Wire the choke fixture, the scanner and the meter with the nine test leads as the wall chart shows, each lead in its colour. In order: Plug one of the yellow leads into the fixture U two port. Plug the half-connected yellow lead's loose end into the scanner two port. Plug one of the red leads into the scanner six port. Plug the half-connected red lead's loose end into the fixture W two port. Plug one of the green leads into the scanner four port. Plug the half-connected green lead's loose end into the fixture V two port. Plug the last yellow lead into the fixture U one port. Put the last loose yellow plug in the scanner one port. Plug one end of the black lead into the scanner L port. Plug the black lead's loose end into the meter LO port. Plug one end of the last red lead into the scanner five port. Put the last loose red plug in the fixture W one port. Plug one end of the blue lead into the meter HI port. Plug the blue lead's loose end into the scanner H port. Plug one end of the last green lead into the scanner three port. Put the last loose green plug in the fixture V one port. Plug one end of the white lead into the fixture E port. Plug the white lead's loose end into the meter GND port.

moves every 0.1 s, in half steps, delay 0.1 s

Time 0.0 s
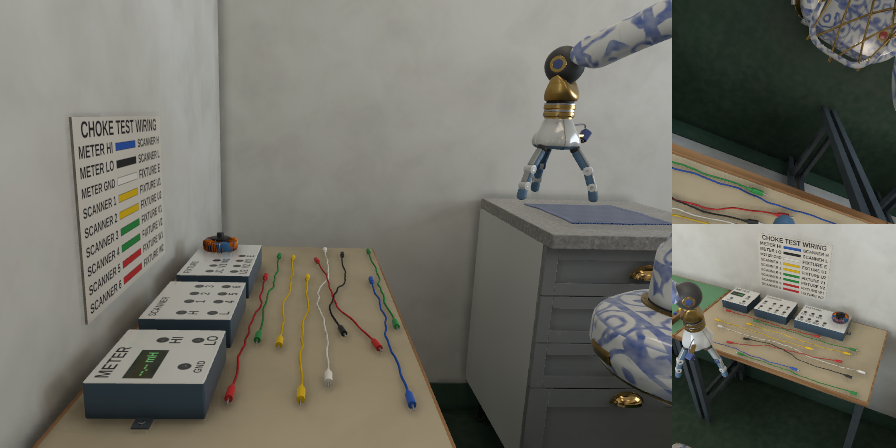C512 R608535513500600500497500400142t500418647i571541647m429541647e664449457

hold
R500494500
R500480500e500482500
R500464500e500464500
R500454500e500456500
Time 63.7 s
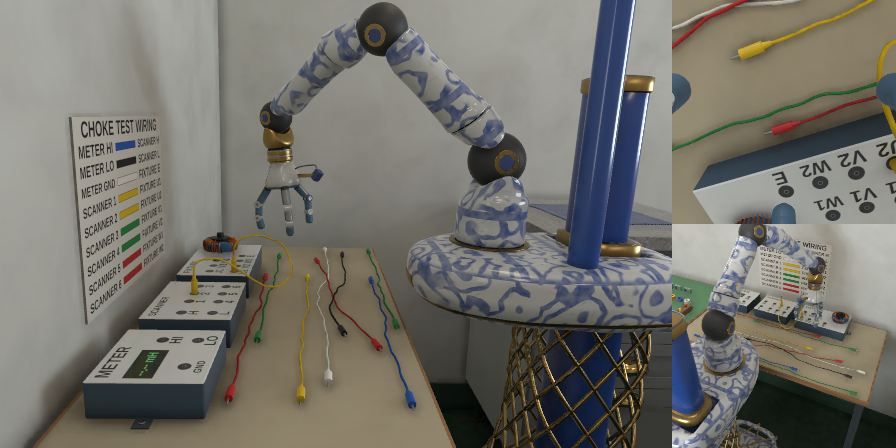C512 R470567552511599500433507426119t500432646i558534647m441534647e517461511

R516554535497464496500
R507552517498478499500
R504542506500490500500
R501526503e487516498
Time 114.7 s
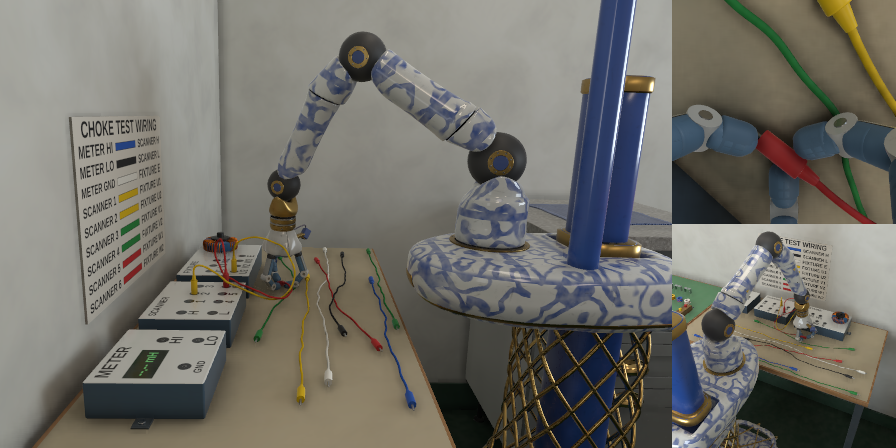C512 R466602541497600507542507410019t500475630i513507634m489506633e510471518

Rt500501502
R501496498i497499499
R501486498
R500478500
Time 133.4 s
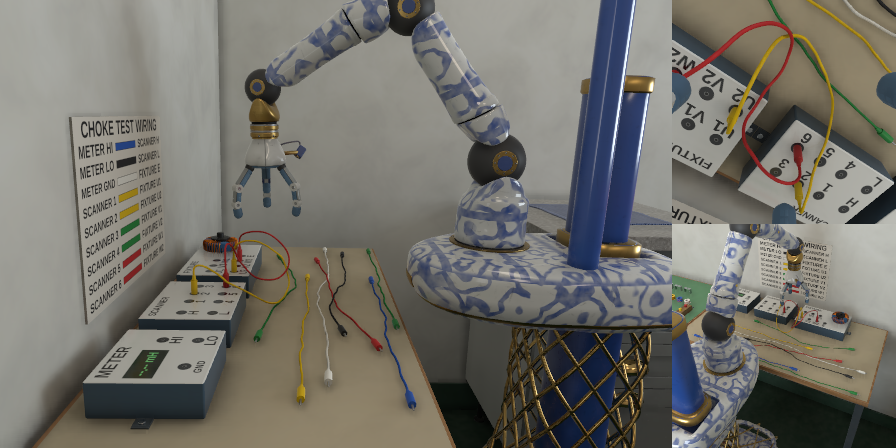C512 R463552516505600501506500400120t500432647i559534647m441534647e531450503

R535530408500534496500
R538530407502534496500
R536530406502534496500
R536532406502532496500
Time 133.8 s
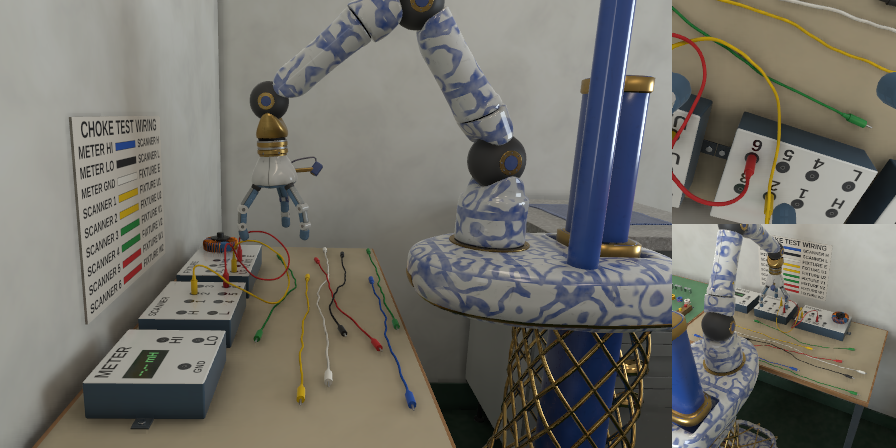C512 R471559495508600501480502402120t500432647i559534647m441534647e533449494

R535538408503530495500
R532550418502526496500
R529560429501522498500
R517562453501516498500
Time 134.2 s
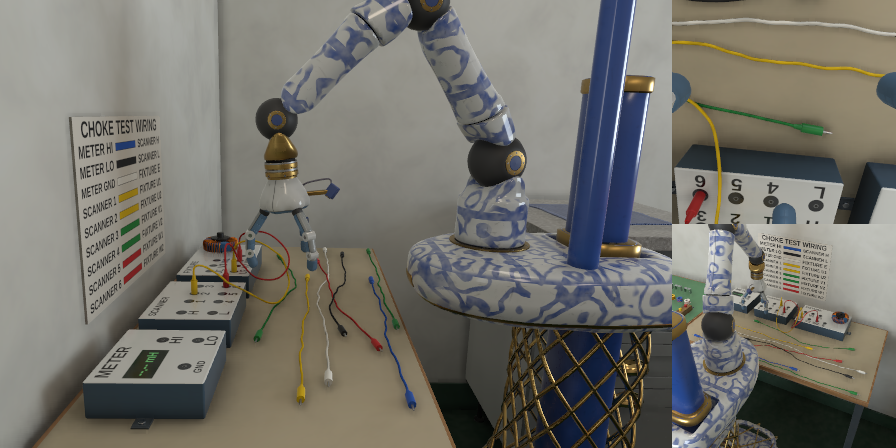C512 R478569476511599501459505409120t500432647i559534647m441534647e531452484

R507560477499508497500
R502546492498504499500
R501526498
R502510501
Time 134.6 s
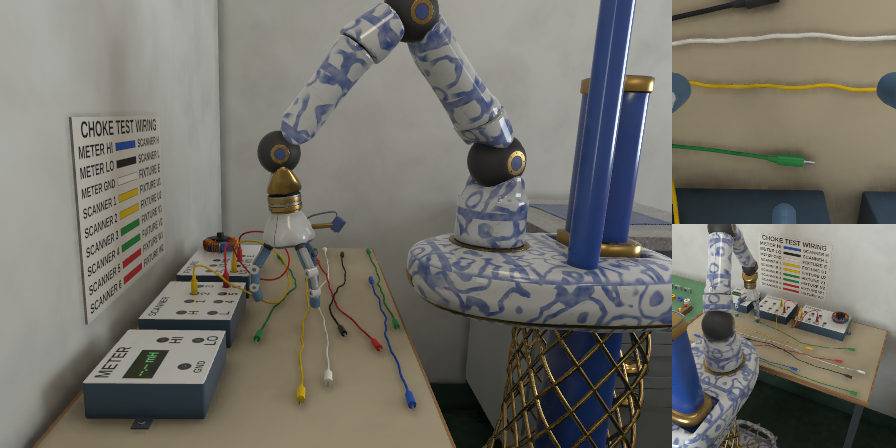C512 R480581471513599501453506412120t500432647i559534647m441534647e526457481

hold
hold
R500500500
hold
R497504501
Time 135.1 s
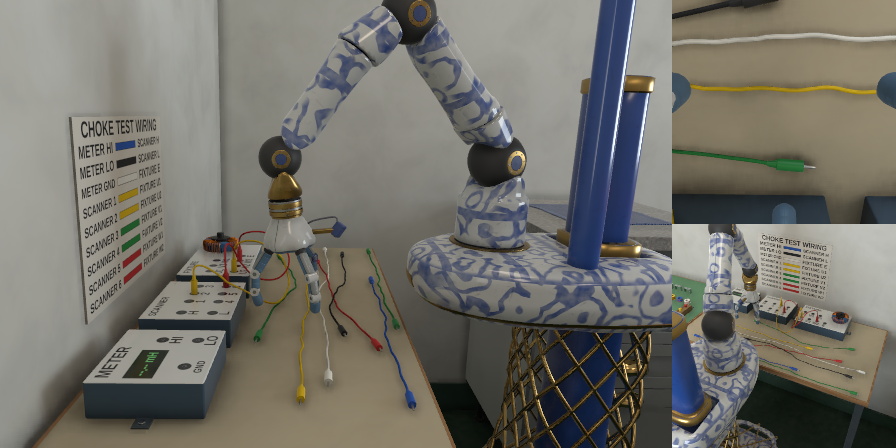C512 R480581471512599500453506412120t500432647i559534647m441534647e526458481

R496510500
R491520500e489516490
R487528500e482522487
R485538499
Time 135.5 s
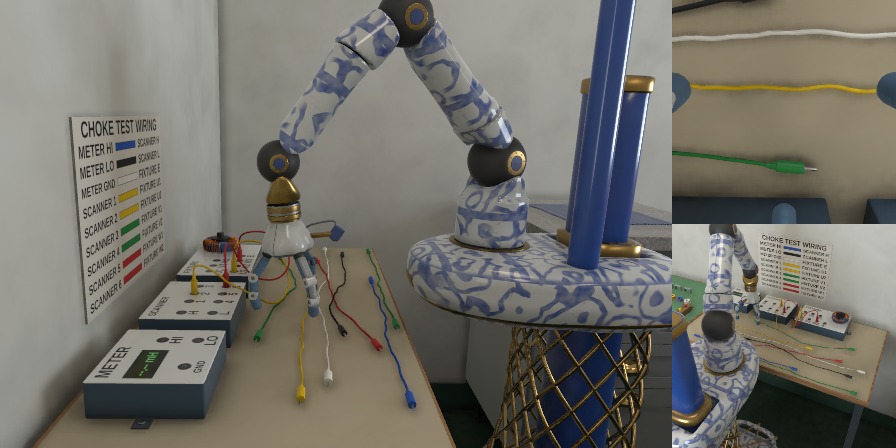C512 R479585471512599500453506412120t500432647i559534647m441534647e523461479

R485544499
R489542499
R496536500
R497524501
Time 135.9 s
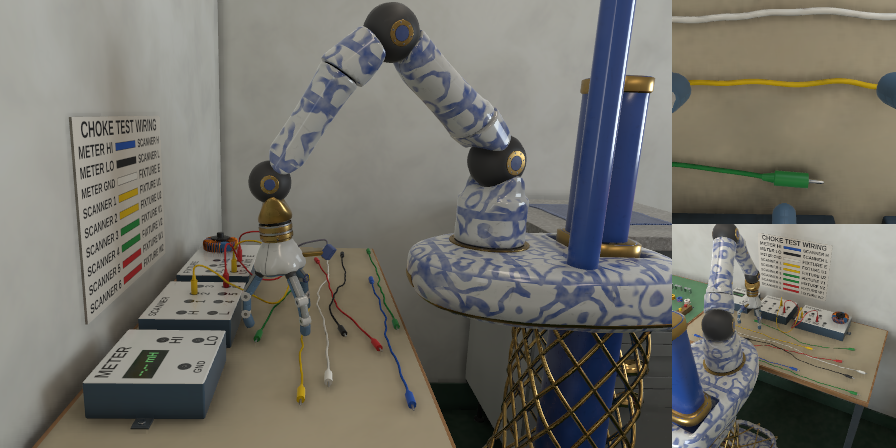C512 R476594471513599500453506412120t500432647i559534647m441534647e518467478

R500512500
R504506500
R509502500
R515498501
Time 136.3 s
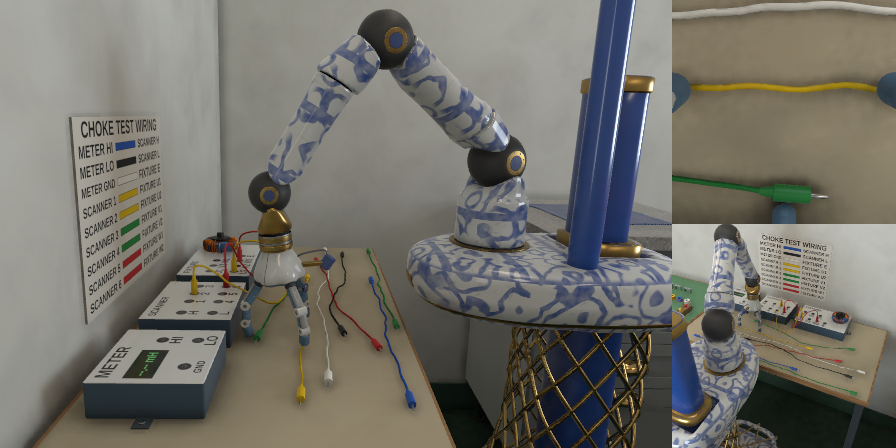C512 R476597471512599500453506412120t500432647i559534647m441534647e517468478

R520498501
R524500501
R522500500
R518500500
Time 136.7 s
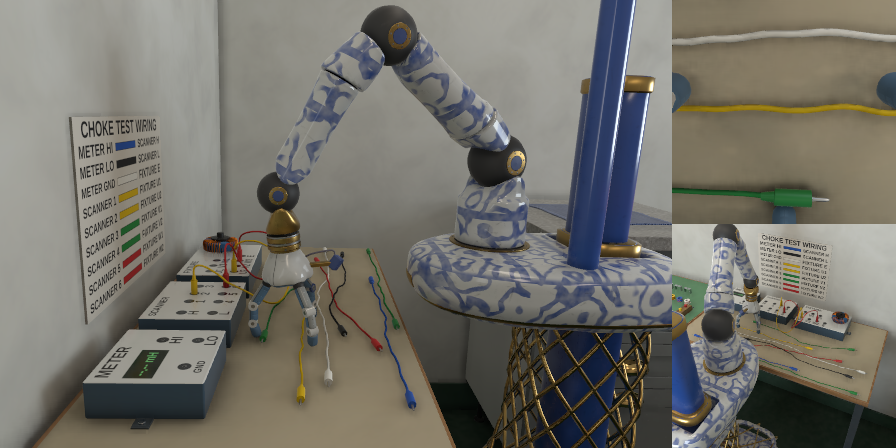C512 R481597471512599500453506412120t500432647i559534647m441534647e519466478

R511500501
R502498501
R496494500
R493488501
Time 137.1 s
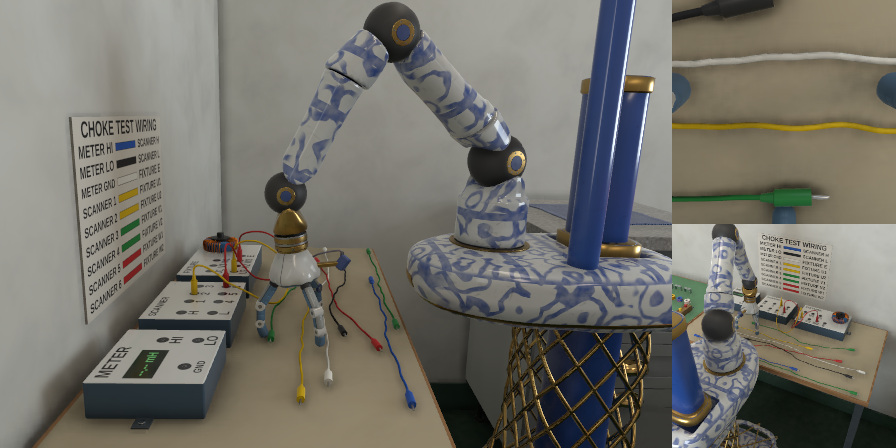C512 R482597471512599500453506412120t500432647i559534647m441534647e519465478

R493482501
R496478500
R500478500
R502484501
